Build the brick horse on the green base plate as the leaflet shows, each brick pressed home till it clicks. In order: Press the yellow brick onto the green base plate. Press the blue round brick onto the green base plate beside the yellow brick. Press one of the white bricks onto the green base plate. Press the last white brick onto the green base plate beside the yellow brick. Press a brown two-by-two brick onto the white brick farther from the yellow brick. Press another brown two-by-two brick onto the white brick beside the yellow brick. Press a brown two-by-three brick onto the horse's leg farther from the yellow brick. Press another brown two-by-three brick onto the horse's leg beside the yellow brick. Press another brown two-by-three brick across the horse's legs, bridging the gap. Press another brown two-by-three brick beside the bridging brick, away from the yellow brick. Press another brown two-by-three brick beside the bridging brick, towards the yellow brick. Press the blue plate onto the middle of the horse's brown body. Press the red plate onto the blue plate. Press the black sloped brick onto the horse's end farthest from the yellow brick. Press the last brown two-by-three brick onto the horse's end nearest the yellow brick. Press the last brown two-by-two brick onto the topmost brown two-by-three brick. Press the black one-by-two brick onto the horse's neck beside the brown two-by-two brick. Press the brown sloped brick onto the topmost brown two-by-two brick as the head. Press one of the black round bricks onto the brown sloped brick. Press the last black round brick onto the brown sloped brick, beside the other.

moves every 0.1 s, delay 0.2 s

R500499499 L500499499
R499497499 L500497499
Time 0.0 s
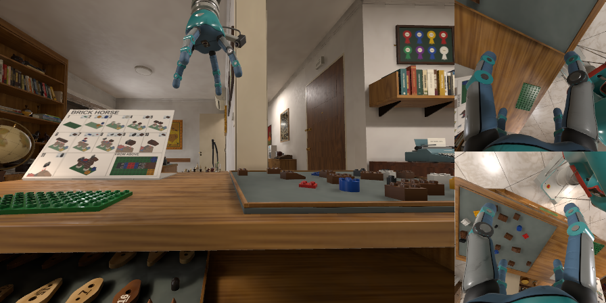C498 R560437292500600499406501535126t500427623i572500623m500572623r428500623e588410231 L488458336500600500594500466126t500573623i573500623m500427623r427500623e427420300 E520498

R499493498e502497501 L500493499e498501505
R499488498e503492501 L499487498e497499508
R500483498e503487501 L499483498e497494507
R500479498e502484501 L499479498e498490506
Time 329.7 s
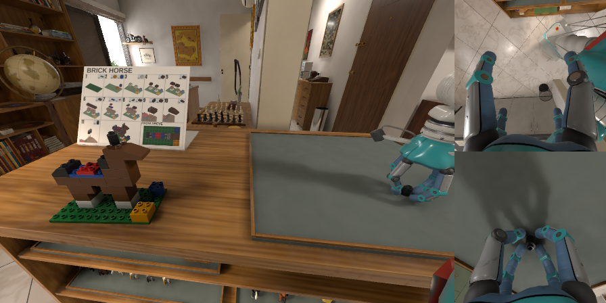C527 R602562321500600500600500499026t500481623i519500623m500520623r480500623e627444297 L401447226501600500581499559126t500573623i573500623m500427623r427500623e386428165 E465528

R500493500t500505500i495500500m500494500r506500500
Rt500505500i495500500m500495500r505500500
Rt500505500m500495500r505500500
Rt500501500i495500500m500499500r506500500
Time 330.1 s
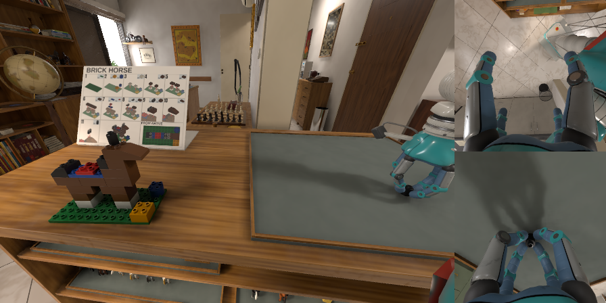C527 R602560320500600500600500499014t500487623i515500623m500514624r486500624e626443296 L401447226501600500581500559126t500573623i573500623m500427623r427500623e386428165 E465528

Rt500504498i496500498m500494498r505500498
Rt500510494i487500493m500485492r514500492
Rt500513492i502500499m500481489r498500499
Ri504500500r496500500
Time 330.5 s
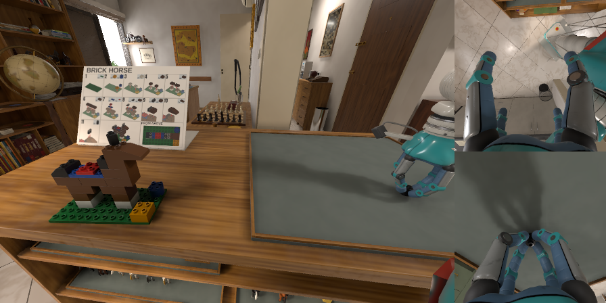C527 R602560320500600500600500499012t500488623i513500623m500513624r488500624e626443295 L401447226501600500581500559126t500573623i573500623m500427623r427500623e386428165 E465528

Ri510500503r490500503
Ri510500503r490500503
Rt500511494i510500503r490500503
Ri510500503r490500503
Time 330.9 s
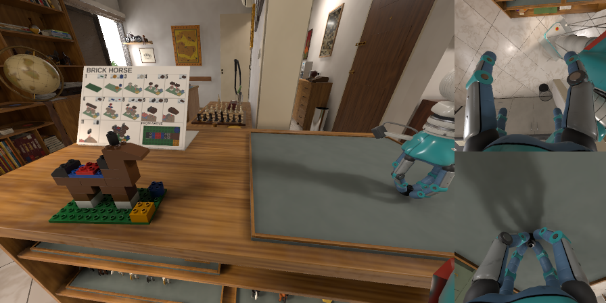C527 R602560320500600500600500499010t500489623i520500625m500513623r480500626e626443295 L401447226501600500581500559126t500573623i573500623m500427623r427500623e386428165 E465528

Ri510500502r490500502
Ri510500502r489500502
Ri511500501m500482489r489500501
hold
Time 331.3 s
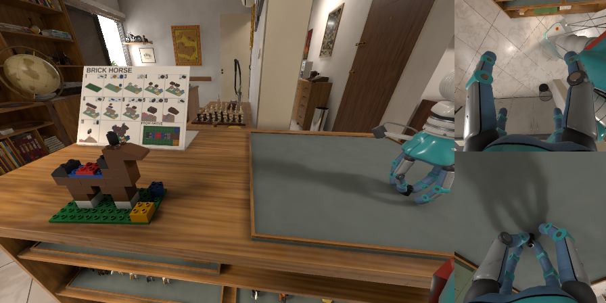C527 R602560320500600500600500499010t500489623i531500628m500513623r469500628e626443295 L401447226501600500581500559126t500573623i573500623m500427623r427500623e386428165 E465528

hold
R501496500
R501492500
R500483500
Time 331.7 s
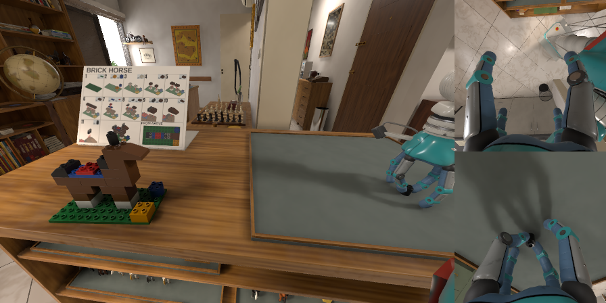C527 R602560320500600500600500499010t500489623i538500628m500512623r462500629e626442295 L401447226501600500581500559126t500573623i573500623m500427623r427500623e386428165 E465528

R498476501
R490470507
R480468513
R468474520
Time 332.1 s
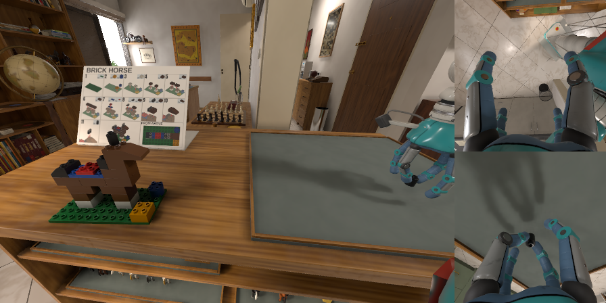C527 R600551322500600500600500499010t500489623i539500628m500512623r461500629e626437290 L401447226501600500581500559126t500573623i573500623m500427623r427500623e386428165 E465528

R459483524
R453490523
R450493519
R449491514
